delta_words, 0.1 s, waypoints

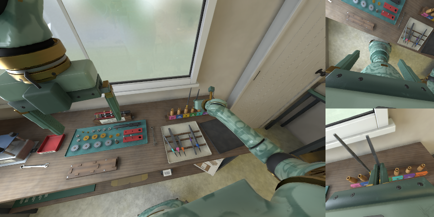R 221 480 522, -15 54 83, 98 1 18, 5. L -162 193 144, 1 100 1, 95 -1 31, 110. Base. Camera 1349, 0 73 69, 100 0 0

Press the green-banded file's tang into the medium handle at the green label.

R left 3 up 1 away 17 tipaway 1 close 4 L near 1 tipaway 0 B500500500
